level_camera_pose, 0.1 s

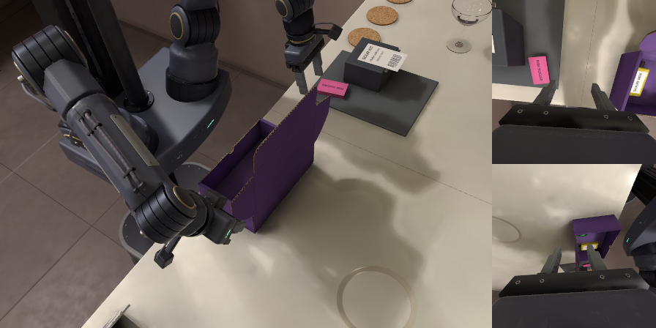R -110 757 451, 29 85 45, -79 -5 61, 50. L 87 817 881, 17 98 -13, -54 -1 -84, 69. Base. Camera 940, -8 79 61, 100 10 0
R472689363529585545421495561050 L522704470517598487446499416069 B500500500

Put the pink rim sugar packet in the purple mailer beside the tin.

L530705480518598490455499411069
